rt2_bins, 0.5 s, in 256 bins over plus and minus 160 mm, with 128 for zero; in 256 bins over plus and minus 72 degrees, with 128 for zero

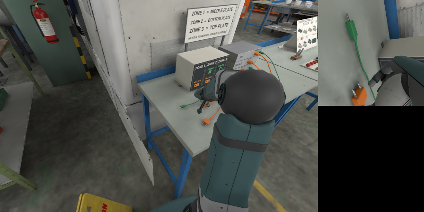R 565 -272 31, 10 -57 -81, 98 20 -2, 28, tips 15 17 124, 15 77 125, 6 43 74. Base. Head -15 42. Camera 21 151 575, 72 -19 -67, -26 -97 0

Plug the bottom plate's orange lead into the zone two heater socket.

0 131 120 116 128 128 126 182 128 128 128 128 128 128 128 128 128 128 128 128 128 128
